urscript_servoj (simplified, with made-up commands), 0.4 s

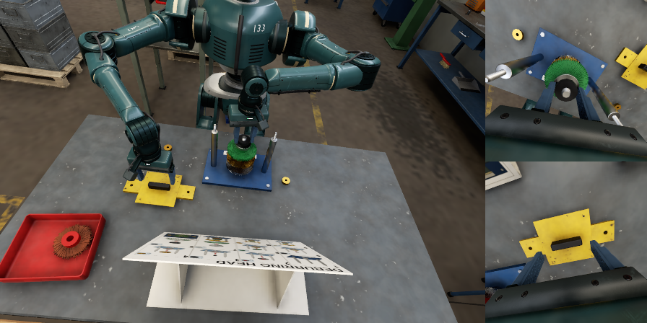R joints 91 34 -103 77 -87 78 -137, 546 -201 73, -1 0 -100, 0 -100 0, 89. L joints 102 25 -97 104 -80 85 -90, 419 57 173, 0 0 -100, 23 -97 0, 41. Torso joints 429. Base. Camera 949 25 713, -63 5 -78, -7 99 12
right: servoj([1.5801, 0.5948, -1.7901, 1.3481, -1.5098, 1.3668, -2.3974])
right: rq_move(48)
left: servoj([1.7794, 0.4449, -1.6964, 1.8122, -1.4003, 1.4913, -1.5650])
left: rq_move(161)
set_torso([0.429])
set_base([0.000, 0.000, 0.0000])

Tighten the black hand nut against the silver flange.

right: servoj([1.5781, 0.5947, -1.7910, 1.3484, -1.5112, 1.3646, -2.3969])
left: servoj([1.7350, 0.4508, -1.6449, 1.8124, -1.4303, 1.5292, -2.4028])
left: rq_move(138)
set_torso([0.430])
